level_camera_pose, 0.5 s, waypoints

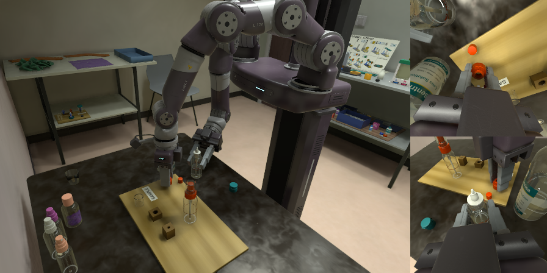R -8 482 695, -37 43 -82, -91 -1 40, 36. L -99 505 633, -1 100 0, -9 0 -100, 28. Base. Camera 537, 2 48 88, 100 -4 0
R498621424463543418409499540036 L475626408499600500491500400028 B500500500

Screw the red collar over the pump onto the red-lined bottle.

R498621423463543418409499541028 L479608411499600500486500401001
